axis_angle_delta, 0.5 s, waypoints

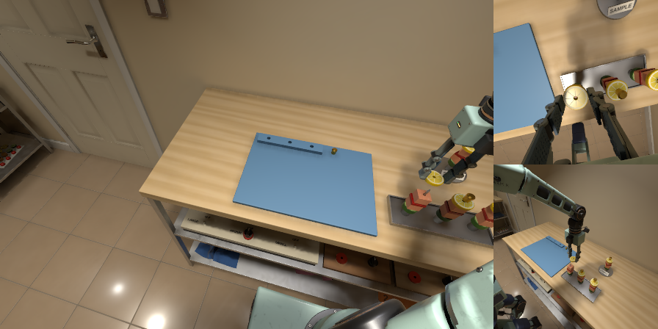R 474 -207 177, 0 0 -100, 3 -100 0, 45. Base. Camera -7 156 659, 60 18 -78, 28 -96 0

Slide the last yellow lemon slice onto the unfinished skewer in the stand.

position: -2.3 0.1 -1.3; rotation: -0.63 0.12 -0.77 0.1; gripper: 4.3
base: 0.0 0.0 0.0
